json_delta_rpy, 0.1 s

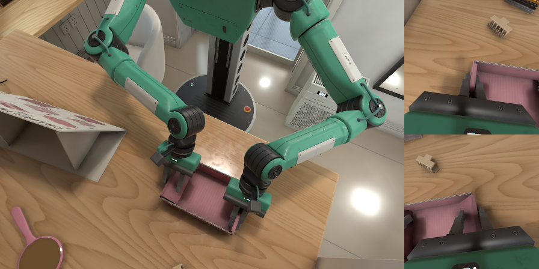R 687 185 51, 54 5 -84, 6 -100 -3, 33. L 691 388 27, 62 5 -78, 5 -100 -3, 9. Base. Camera 806 335 707, -41 -21 -89, -48 88 2

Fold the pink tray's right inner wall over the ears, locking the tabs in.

{"right": {"position": {"x": 3.0, "y": -1.5, "z": -5.3}, "rotation": {"roll": -1.7, "pitch": -0.8, "yaw": 0.1}}, "left": {"grip": 0.07}}
